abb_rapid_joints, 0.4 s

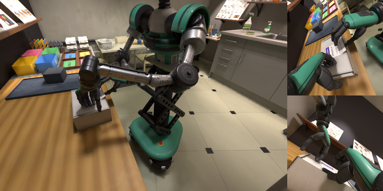R joints 38 11 -82 100 -60 -89 89, 475 68 929, 83 -7 -55, 54 -9 84, 33, tips 15 21 125, 21 69 125, 4 70 125, -13 70 121, -28 72 109. L joints 56 33 -41 80 76 -88 -52, 539 158 919, -1 14 -99, -12 98 14, 58, tips 15 -11 124, 21 -83 125, 4 -84 125, -12 -84 121, -27 -86 109. Torso joints 278. Base. Camera 630 656 1291, -47 -68 -57, -82 57 0
T_ROB_R: MoveAbsJ [38.1,11.2,-82.4,99.8,-59.6,-89.0,89.0], vmax, fine, tool0;
T_ROB_R: g_MoveTo 33.3;
T_ROB_R: Set_thumb [14.8,21.4,124.6];
T_ROB_R: Set_index [20.8,69.5,125.1];
T_ROB_R: Set_middle [4.2,69.9,125.3];
T_ROB_R: Set_ring [-12.8,70.4,121.1];
T_ROB_R: Set_little [-27.9,72.4,109.4];
T_ROB_L: MoveAbsJ [56.3,33.1,-41.1,80.2,76.4,-87.7,-52.4], vmax, fine, tool0;
T_ROB_L: g_MoveTo 58.3;
T_ROB_L: Set_thumb [14.5,-10.5,124.4];
T_ROB_L: Set_index [21.1,-83.3,125.3];
T_ROB_L: Set_middle [3.8,-84.4,125.2];
T_ROB_L: Set_ring [-12.3,-83.8,121.4];
T_ROB_L: Set_little [-27.3,-85.9,109.3];
Set_torso [278.0];
Set_base [0.0,0.0,0.0];

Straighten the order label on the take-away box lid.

T_ROB_R: MoveAbsJ [38.4,12.0,-82.4,100.9,-59.3,-88.1,88.8], vmax, fine, tool0;
T_ROB_R: g_MoveTo 29.7;
T_ROB_R: Set_thumb [14.9,24.7,123.9];
T_ROB_R: Set_index [20.8,69.0,125.1];
T_ROB_R: Set_middle [4.2,70.0,125.0];
T_ROB_R: Set_ring [-12.9,70.3,121.1];
T_ROB_R: Set_little [-27.9,73.0,109.4];
T_ROB_L: MoveAbsJ [56.3,33.0,-41.4,79.9,76.2,-87.8,-52.5], vmax, fine, tool0;
T_ROB_L: g_MoveTo 57.9;
T_ROB_L: Set_thumb [14.6,-10.4,124.4];
T_ROB_L: Set_index [21.0,-83.2,125.3];
T_ROB_L: Set_middle [4.7,-84.0,126.0];
T_ROB_L: Set_ring [-12.2,-84.0,121.4];
T_ROB_L: Set_little [-27.8,-86.1,109.6];
